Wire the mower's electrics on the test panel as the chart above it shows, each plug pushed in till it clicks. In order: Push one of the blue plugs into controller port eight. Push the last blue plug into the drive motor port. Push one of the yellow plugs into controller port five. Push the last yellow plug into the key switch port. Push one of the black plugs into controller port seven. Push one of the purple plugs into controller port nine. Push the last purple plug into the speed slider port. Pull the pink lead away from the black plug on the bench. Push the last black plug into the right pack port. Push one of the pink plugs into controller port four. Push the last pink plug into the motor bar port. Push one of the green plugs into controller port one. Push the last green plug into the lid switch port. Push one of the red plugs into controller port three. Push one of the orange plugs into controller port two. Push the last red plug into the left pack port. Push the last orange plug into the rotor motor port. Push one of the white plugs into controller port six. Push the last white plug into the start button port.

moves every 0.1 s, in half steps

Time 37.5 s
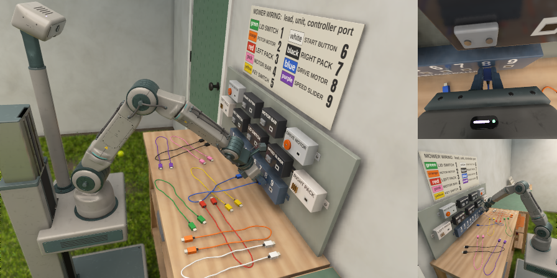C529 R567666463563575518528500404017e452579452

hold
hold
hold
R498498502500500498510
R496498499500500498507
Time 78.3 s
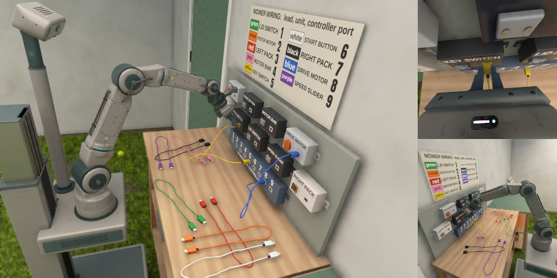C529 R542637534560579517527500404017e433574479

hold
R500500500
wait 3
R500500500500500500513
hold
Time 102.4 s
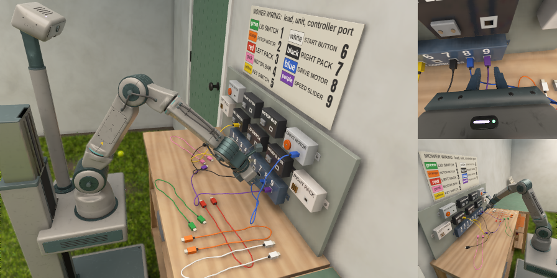C529 R557657448565574518528499404030e445576457

R402426478
R399426486502498500500
R396430504502490502500
R396440524500482502500
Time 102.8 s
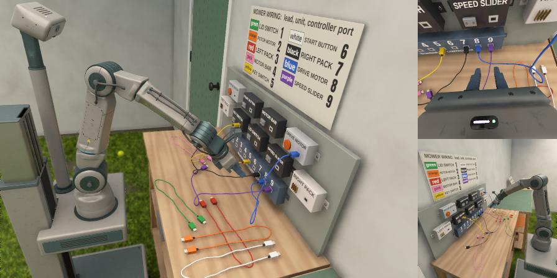C529 R539644446564574520530500405030e423567453

R397460554500474500500
R406484582500470500500
R419506600500470502500
R430524609500472502500
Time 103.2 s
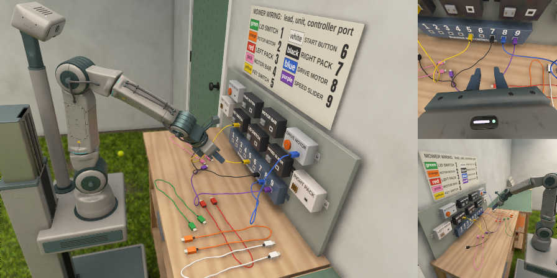C529 R520639460560574531547499412030e403564449

R440536613502478500500
R446544612502484500500
R451552606500490500500
R456560601
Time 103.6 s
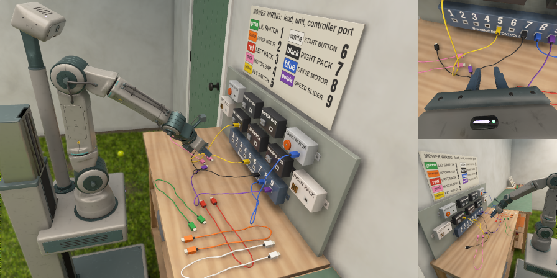C529 R508649485555574539558500418030e399564448

R461568593
R468572580
R478568553500498502500
R488554527
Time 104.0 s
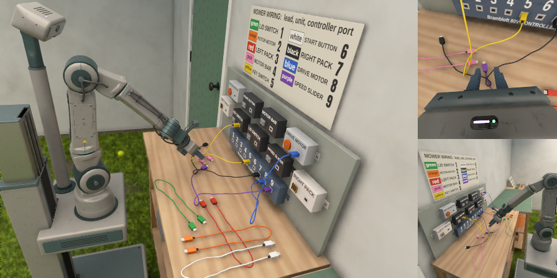C529 R502663500555574539558500419030e405564453

R495530509
hold
hold
hold
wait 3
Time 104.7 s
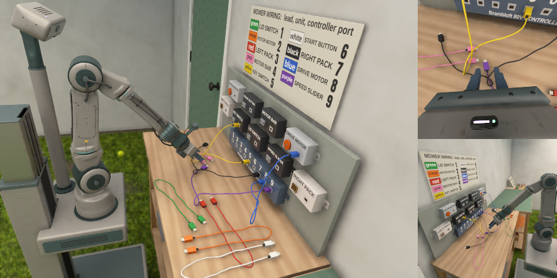C529 R502666500555574540559500419030e407564454

R514514512500498500500
R529532526500494500500
R534556533500488502500
R527568526498484500500
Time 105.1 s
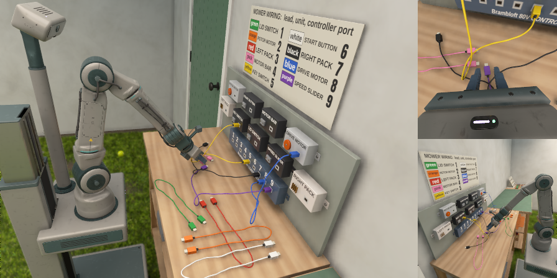C529 R506672505552574542562500422030e416566461

R516562514
R507548507500496500500
R500526500
hold
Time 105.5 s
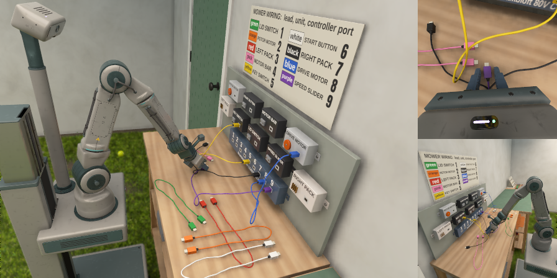C529 R508682507550574544566500425030e426569468

hold
hold
hold
hold
hold
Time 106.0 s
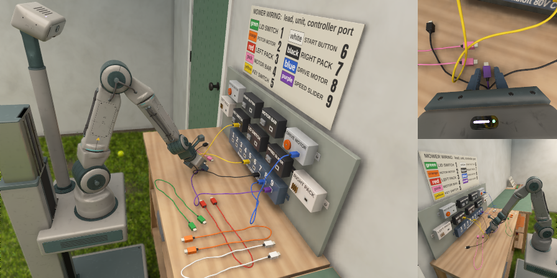C529 R508682507550574544566500425030e426569468

R500500500500500500470
hold
hold
hold
R500488500
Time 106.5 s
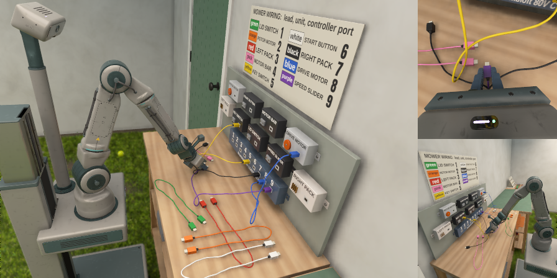C529 R508682507550574544566500425017e426569468

R500466500
R498440498
R495424491500502500500
R494418487500504500500
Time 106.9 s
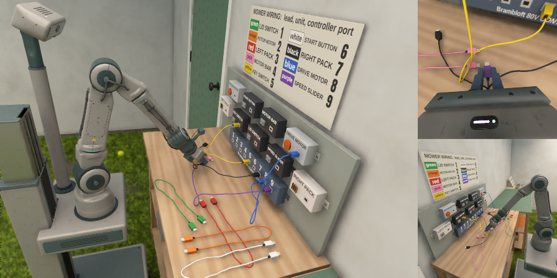C529 R507672506550574544565500424017e418566461

R495416477500506500500
R497416463500510500500
R497416447500512500500
R504418426500516502500
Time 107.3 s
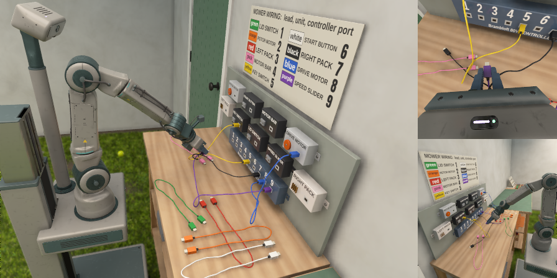C529 R506654499553574541561500421017e404564452

R512424403498518502500
R524434384498520502500
R535446378498520502500
R550460378500522502500
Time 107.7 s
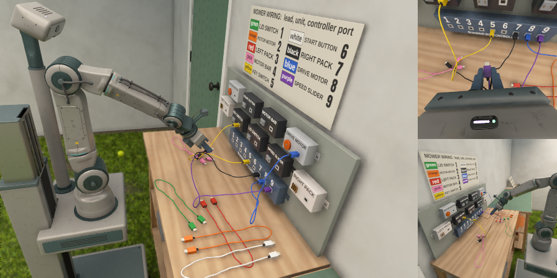C529 R511640477557575533550500413017e396564447

R561470379500522502500
R576480388498520502500
R591488396498518502500
R607496416498518502500
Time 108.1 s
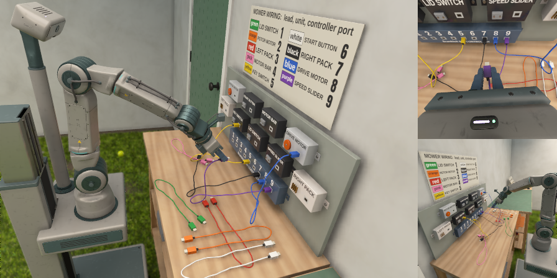C529 R526635454560577524537500407017e407564450

R618500434500518500500
R624506463500512500500
R627512488500508500500
R608512507
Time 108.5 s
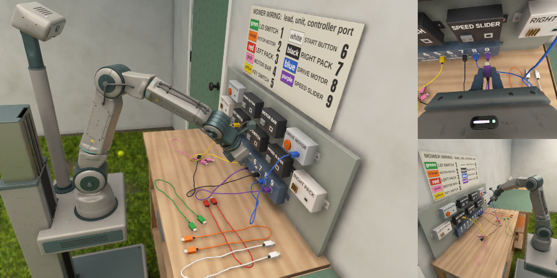C529 R550636444560578518529500404017e432570456

R580510517
R544504514
hold
hold
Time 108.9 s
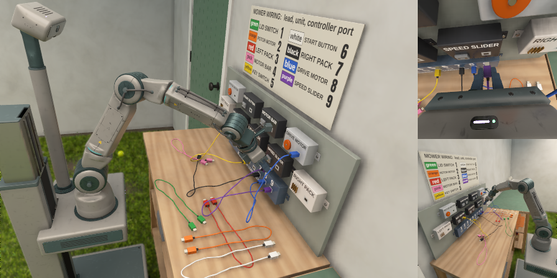C529 R562638447561577518528500404017e443574458

hold
hold
hold
hold
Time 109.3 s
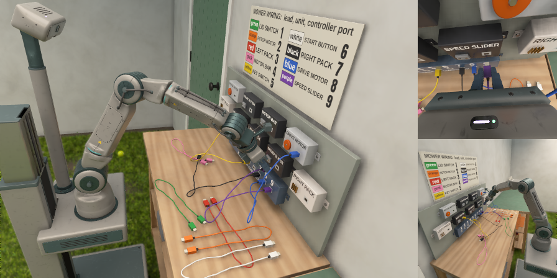C529 R561638447561577518528500404017e442574458

hold
hold
hold
R504496501
R506492501
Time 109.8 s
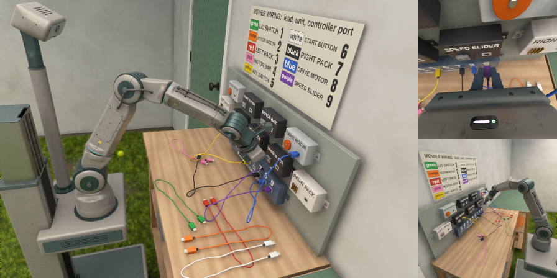C529 R562637447561577518528500404017e442574458

R508490501
R510494503
R512498504
R512500504
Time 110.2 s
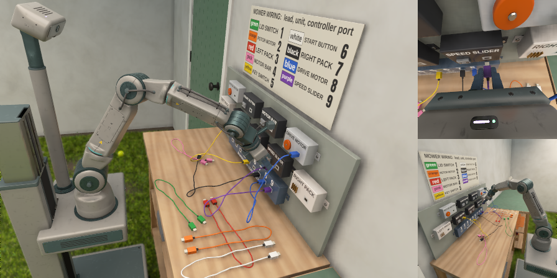C529 R564636447561577518528500404017e444575458

R510502501
R510504501
R512504504
R512504504
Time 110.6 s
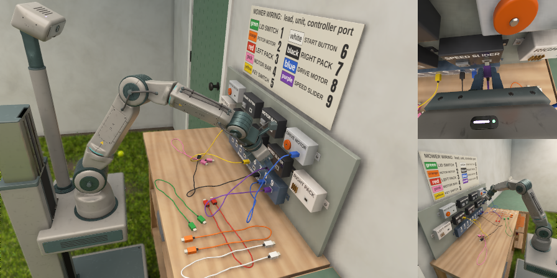C529 R566637448561577518528500404017e446576458

R512502504
R512502502
R512500502
R514500504500500498500
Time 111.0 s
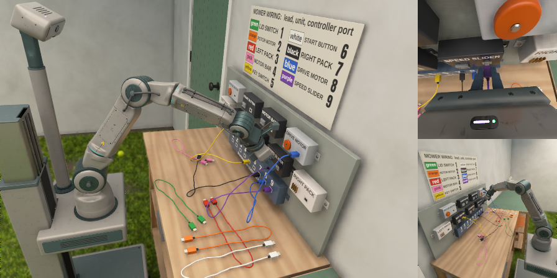C529 R567637448560578518528501404017e448577459

R518500504
R520500505
R523500507
R523500507
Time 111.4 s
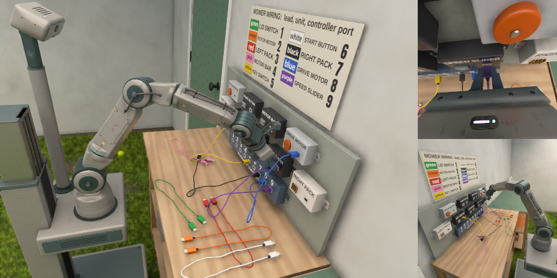C529 R568637449560578518528501404017e449578459

hold
R518502504
R512502504
R508502501
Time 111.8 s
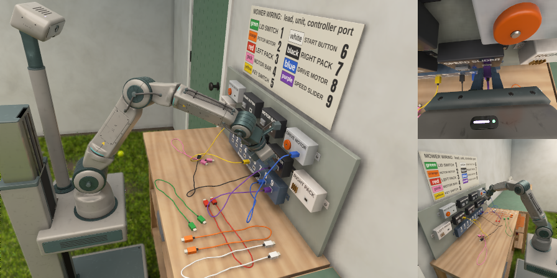C529 R569637449560578518528501404017e449578459

hold
hold
R500502502
R490502499
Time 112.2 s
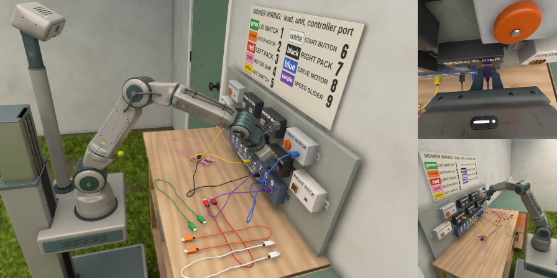C529 R569637449562577518528500404017e448578459

R469504494
R449504489
R455504490
hold
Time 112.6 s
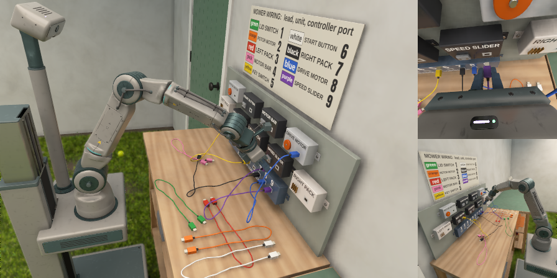C529 R561637447562576518528500404017e442574457

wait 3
R500500500
hold
hold
R502498500500500498500
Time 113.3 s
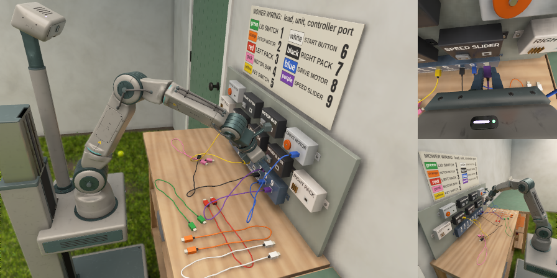C529 R561638447562577518528500404017e442574457

R506494501501500496500
R510492501501500492500
R514494502501500492500
R512498502501500494500
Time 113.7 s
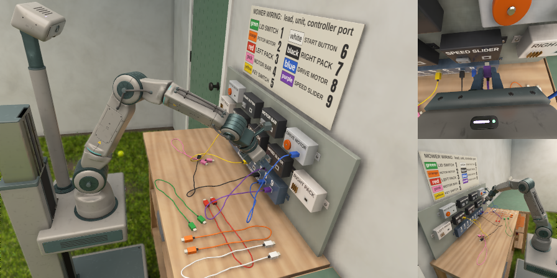C529 R564637447565574519528499404017e442574457

R510500501
R508500501
R506500501
R506502503
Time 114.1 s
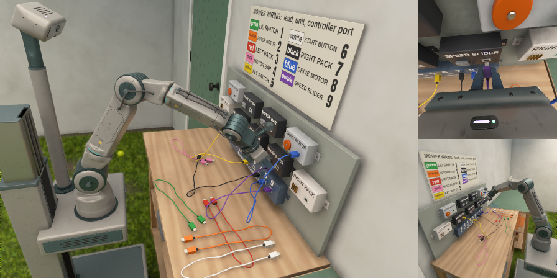C529 R565637447566573519528499404017e443575457

R506502503
R506502503
R506502501
R504502501
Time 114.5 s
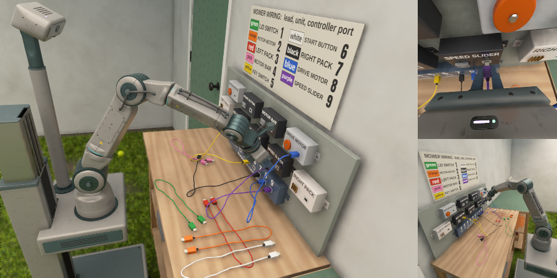C529 R566637448566573519528499404017e444575457

R504502501
R504500501
R506500501
R506500501
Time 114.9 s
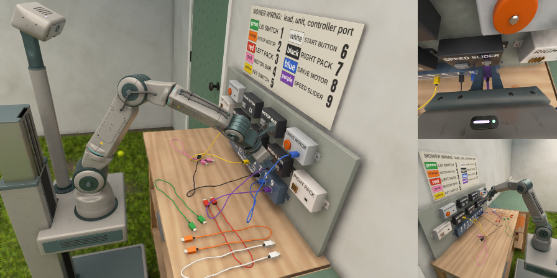C529 R567637448565573519528500404017e445576457

R506502503
R500500500
hold
hold
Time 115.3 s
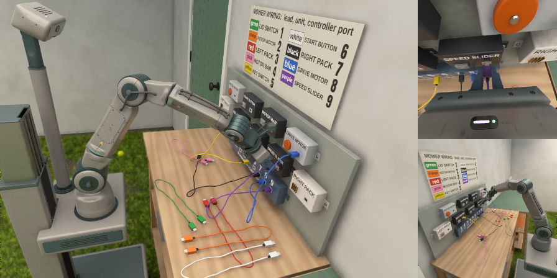C529 R567637448566573519528499404017e445576457

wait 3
R502500500
R506500503502500500500
R510500503
R512500504
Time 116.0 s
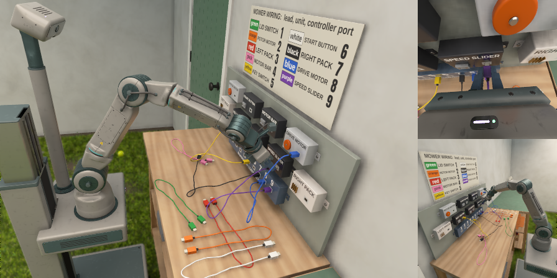C529 R567637448565574519528501404017e446576457

R516500504500502498500
R518500504
R518500504
R520500505
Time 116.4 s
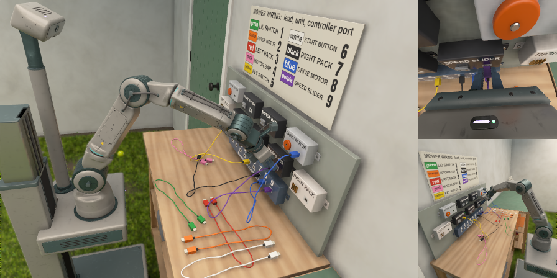C529 R569637449565574519527501404017e447577458

R518500503501500496500
R516500502
R518500504
hold
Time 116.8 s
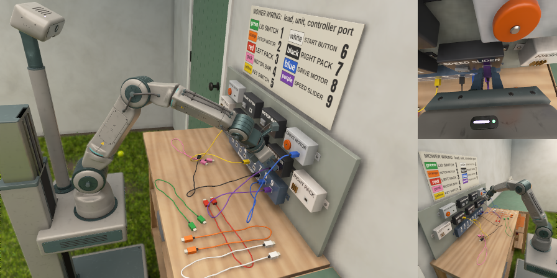C529 R569637449564574519528501404017e448577458

hold
R504502501500500500500
hold
hold
hold
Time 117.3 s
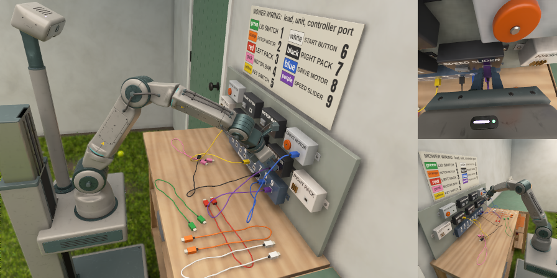C529 R569637449564574519528501404017e448577458

R502500500
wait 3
R500500500
hold
hold
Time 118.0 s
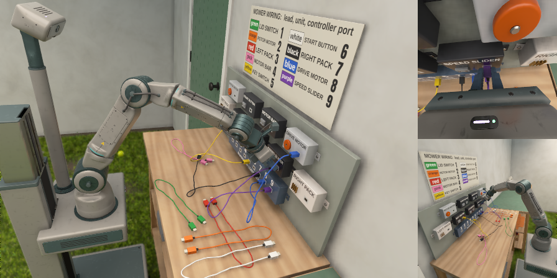C529 R569637449564574519528501404017e448577457

hold
R500500500500500500513
hold
hold
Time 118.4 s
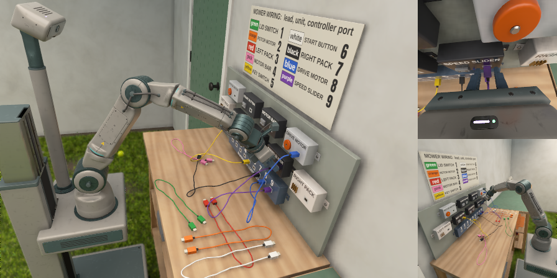C529 R569637449564574519528501404030e448577457

R488490496501500496500
R473478494
R434472493500494498500
R398476496500486500500
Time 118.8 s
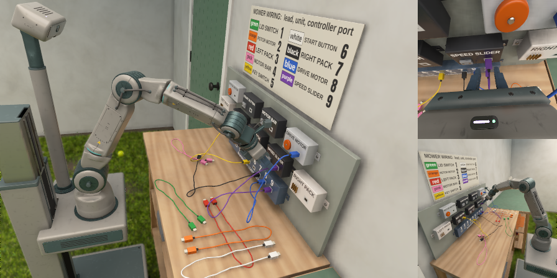C529 R560634448565573521531500405030e441573456

R372486506500470500500
R363498523500454500500
R368514548500440502500
R374522565500436502500
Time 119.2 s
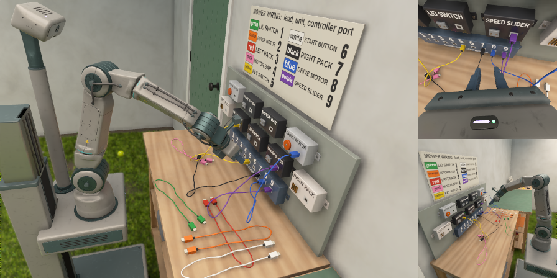C529 R533634454555573541560500420030e421566451

R383528583500434502500
R392534594500436502500
R403540603500438502500
R414542611500442502500
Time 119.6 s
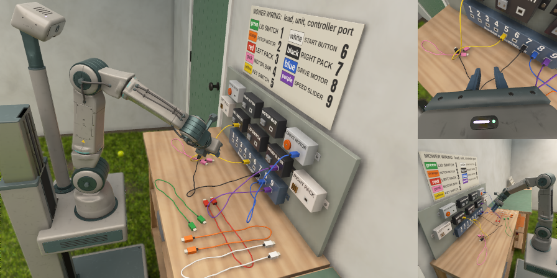C529 R512641473533573560588499452030e413565451

R427546615500448502500
R437548620500454502500
R449550620500462502500
R461552622500470502500
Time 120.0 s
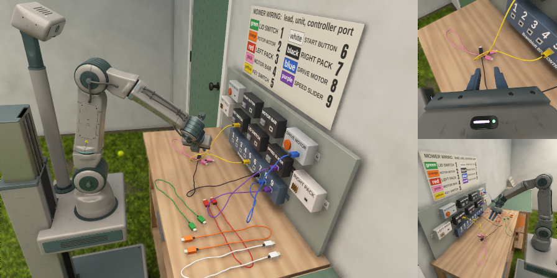C529 R500651497513574566598500481030e415565453

R475556618500482500500
R488560613
R504556589
R516550561
